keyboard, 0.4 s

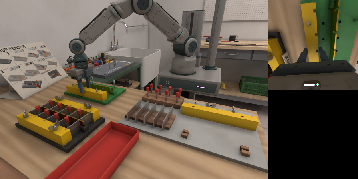R -269 316 744, 0 100 1, 47 -1 88, 41. Base. Camera 371, -1 40 92, 100 3 0

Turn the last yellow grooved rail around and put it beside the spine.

> d5 r25 s2 q1
